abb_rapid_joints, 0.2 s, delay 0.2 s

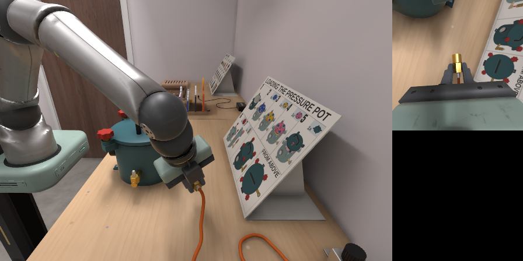R joints 37 42 10 78 22 61 20, 615 -234 78, 23 37 -90, 83 40 38, 21. Torso joints 480. Base. Camera 616 -623 396, 0 91 -42, 100 1 1
MoveAbsJ [37.2,42.2,9.6,78.5,22.4,60.8,20.4], vmax, fine, tool0;
g_MoveTo 21.1;
Set_torso [480.5];
Set_base [0.0,0.0,0.0];

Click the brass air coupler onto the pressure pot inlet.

MoveAbsJ [47.5,33.8,18.8,94.1,26.1,48.1,-9.3], vmax, fine, tool0;
g_MoveTo 0.0;
Set_base [0.0,0.2,0.0];
